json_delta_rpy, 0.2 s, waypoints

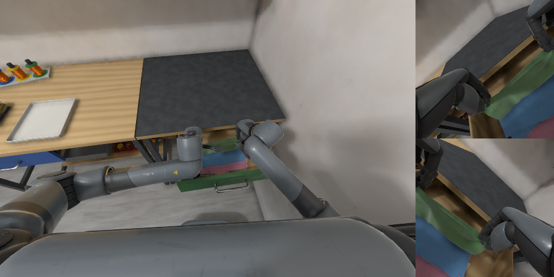R 498 -170 796, 6 0 -100, 98 19 6, 0, tips 15 45 121, 24 50 125, 6 55 122, -14 43 56. L 474 24 797, 7 0 -100, -100 -3 -7, 0, tips 17 -42 122, 24 -54 125, 6 -51 123, -14 -43 56. Base. Head -3 57. Camera 120 -4 1390, 54 -3 -84, -5 -100 0

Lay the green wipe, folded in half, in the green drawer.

{"right": {"position": {"x": -10.2, "y": -1.3, "z": -9.2}, "rotation": {"roll": -0.4, "pitch": 2.5, "yaw": 0.0}, "thumb": {"thumb_x": 5.8, "thumb_y": 23.5, "thumb_z": -11.9}, "index": {"index_x": -1.9, "index_y": -17.7, "index_z": -8.2}, "middle": {"middle_x": 0.0, "middle_y": -8.4, "middle_z": -4.3}, "ring": {"ring_x": 0.1, "ring_y": 0.0, "ring_z": -0.1}}, "left": {"position": {"x": -9.7, "y": -1.5, "z": -8.7}, "rotation": {"roll": 0.2, "pitch": 2.8, "yaw": 0.0}, "thumb": {"thumb_x": 4.0, "thumb_y": -24.5, "thumb_z": -12.2}, "index": {"index_x": -1.0, "index_y": 17.6, "index_z": -8.0}, "middle": {"middle_x": 0.0, "middle_y": 11.0, "middle_z": -6.4}, "ring": {"ring_x": 0.2, "ring_y": 0.7, "ring_z": 0.6}}, "base": {"forward": 0.1, "left": 0.0, "turn_left": 0.0}}
